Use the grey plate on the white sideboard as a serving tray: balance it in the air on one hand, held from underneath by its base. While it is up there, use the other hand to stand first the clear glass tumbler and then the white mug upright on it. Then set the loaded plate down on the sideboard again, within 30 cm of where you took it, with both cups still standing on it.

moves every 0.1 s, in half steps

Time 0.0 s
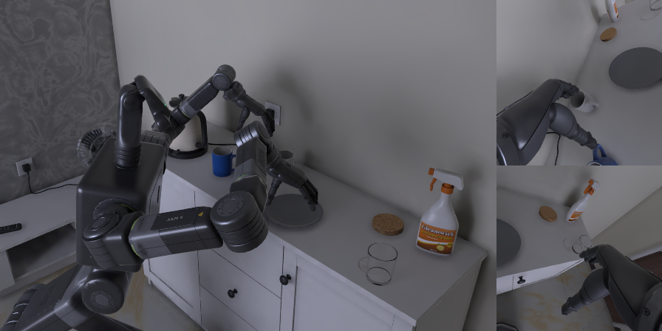C529 R528683537500600500600500497096t515488623i521606624m504606625r487607622l472604602e494646459 L505686653500600500400500503096t515512623i521394624m504394625r487393622l472396602e426689673

R497498499 L497496499
R497490497 L497490499
R495474498e492478503 L495474498e506490498
R495454498501500497500e486458503 L495456498501500497500e507476495
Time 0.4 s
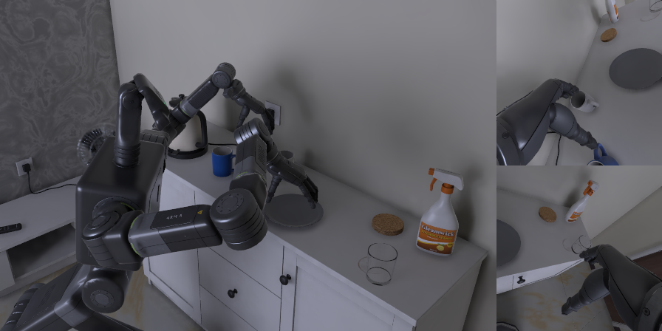C529 R528680537500600500600500497096t515488623i521606624m504606625r487607622l472604602e494644459 L505683653500600500400500503096t515512623i521394624m504394625r487393622l472396602e427688673

R493440498e482444504 L495442498e503458497
R495444498e485448505 L497444497e502450499
R501448497e485452505 L499446498e502450499
R504458499e489456506 L501454497e502456499
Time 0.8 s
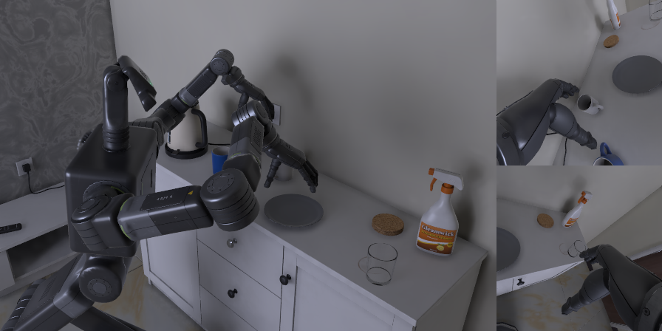C529 R527668537501600500600499497096t515488623i521606624m504606625r487607622l472604602e490633459 L504671653501600500400501503096t515512623i521394624m504394625r487393622l472396602e427678672

R503472497e491464503 L503468497e503470497
R501488497501500502500e495478504 L503486497499500503500e504488494
R501498497
L499500498500500500500
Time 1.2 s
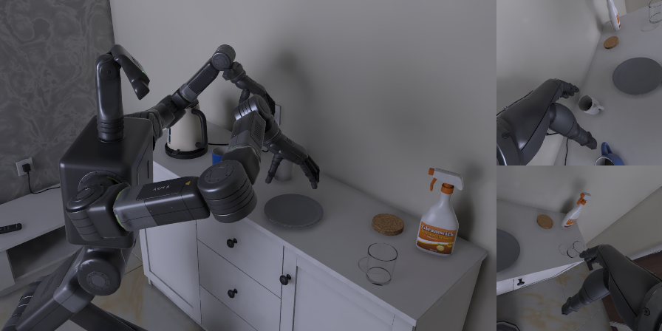C529 R528667537500600500600500497096t515488623i521606624m504606625r487607622l472604602e489628459 L505669653499600500400499503096t515512623i521394624m504394625r487393622l472396602e428674672

hold
hold
hold
Rt503501501i500502499
Rt523513502i503513494m500508499r500503499
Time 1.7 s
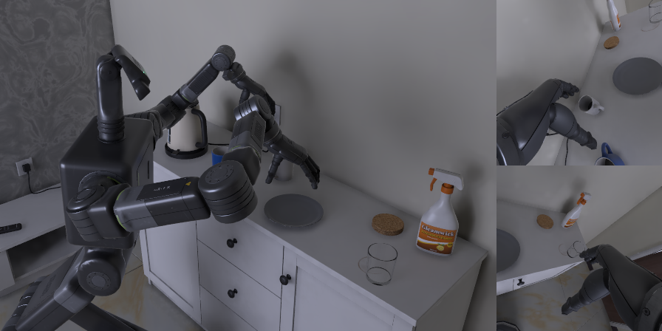C529 R528667537500600500600500497096t516488623i521606624m504606625r487607622l472604602e489628459 L505669653500600500400500503096t515512623i521394624m504394625r487393622l472396602e428674672

Rt550547494i507527484m501523494r497514495l497504498
Rt552578475i511534476m501534487r494523489l490509493
Rt529578465i510528476m501536479r491532478l484515486
Rt504552472m501526479r493526478l485514485
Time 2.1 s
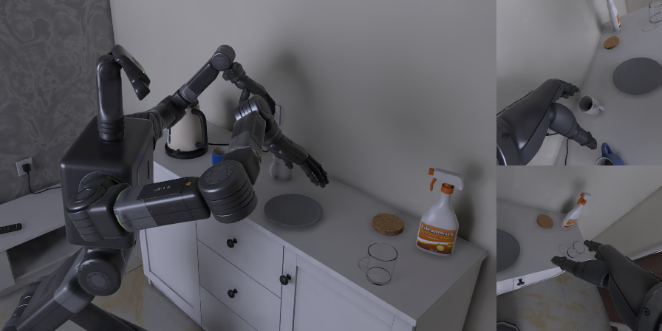C529 R528667537500600500600500497065t576561603i532639602m505643612r481632609l463612597e489628459 L505669653500600500400500503096t515512623i521394624m504394625r487393622l472396602e428674672

Rt494524486i503507491m501514486r496516484l489509489
Rt493510495i501503496
Rt497506496m500502498l497504494
Rt524481494
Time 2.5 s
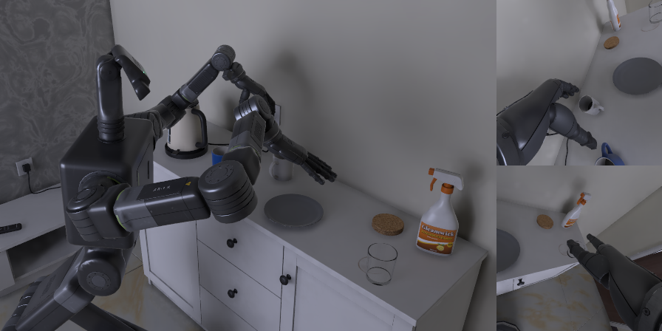C529 R528666537500600500600500497050t569586588i534646593m506657598r477648593l452620587e489628459 L505669653500600500400500503096t515512623i521394624m504394625r487393622l472396602e428674672

Rt527478493l499503496
Rt525478490
Rt521476486
Rt518473487
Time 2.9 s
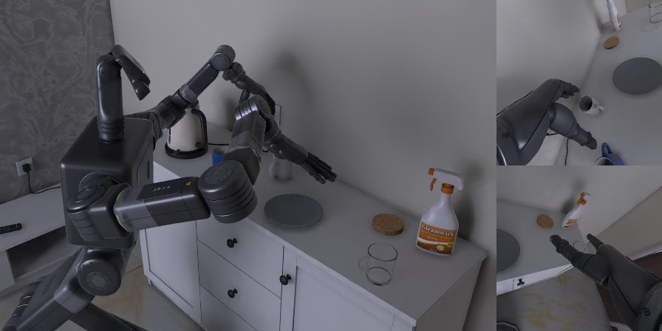C529 R528666537500600500600500497076t601560577i534646593m506656599r477648593l451622585e489628459 L505669653500600500400500503096t515512623i521394624m504394625r487393622l472396602e428674672

Rt515471487
Rt511470487
Rt508470486
Rt505471485
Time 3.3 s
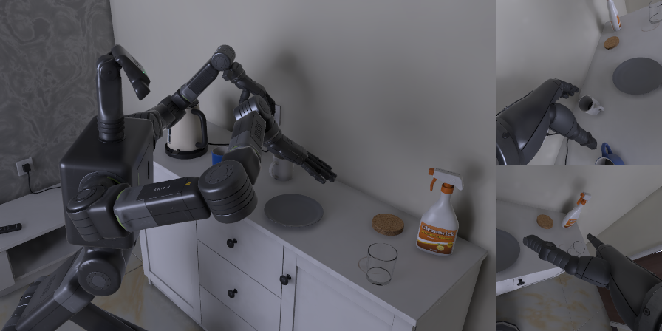C529 R528666537500600500600500497096t618522560i534646593m506656599r477648593l451622584e489628459 L505669653500600500400500503096t515512623i521394624m504394625r487393622l472396602e428674672

Rt502474481
Rt501485480
Rt501496482
Rt501501489
